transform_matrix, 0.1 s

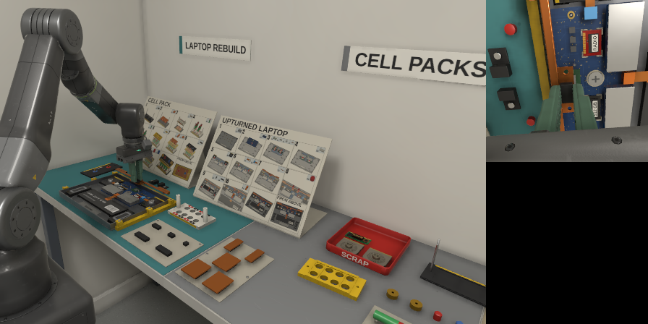R 542 263 57, 0 0 -100, -100 -1 0, 13. Base. Camera -94 -727 553, 73 59 -35, 64 -77 3
matrix: 0.005 -1.000 0.003 0.542 -1.000 -0.005 0.001 0.263 -0.001 -0.003 -1.000 0.057; gripper: 0.013
base: 0.000 0.000 0.000

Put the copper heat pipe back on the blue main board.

matrix: 0.008 -1.000 0.000 0.533 -1.000 -0.008 0.000 0.263 0.000 0.000 -1.000 0.050; gripper: 0.000
